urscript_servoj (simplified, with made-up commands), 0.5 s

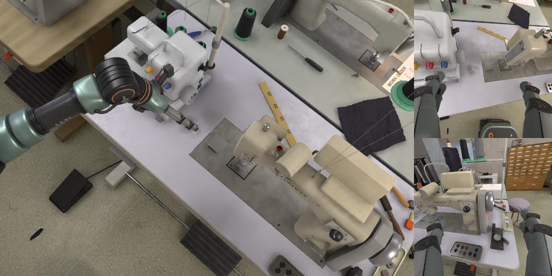R joints 2 24 101 62 -37 54, 624 -253 1009, 85 43 -30, 44 -90 -4, 126, tips 0 -75 146, 12 74 147, -12 74 147. L joints 10 42 105 -135 75 -73, 577 393 1004, 57 -10 -81, 5 -98 16, 126, tips 0 75 145, 12 -74 147, -12 -74 147. Torso joints 785. Camera 257 36 1860, 36 26 -90, 80 -58 15
right: servoj([0.0281, 0.4176, 1.7669, 1.0774, -0.6375, 0.9454])
right: rq_move(0)
right: set_thumb([0.000, -0.075, 0.146])
right: set_index([0.012, 0.074, 0.147])
right: set_middle([-0.012, 0.074, 0.147])
left: servoj([0.1661, 0.7351, 1.8331, -2.3626, 1.3021, -1.2786])
left: rq_move(0)
left: set_thumb([0.000, 0.075, 0.145])
left: set_index([0.012, -0.074, 0.147])
left: set_middle([-0.012, -0.074, 0.147])
set_torso([0.785])

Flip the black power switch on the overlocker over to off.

left: servoj([0.3185, 0.5335, 1.6428, -2.4903, 1.0960, -1.3781])
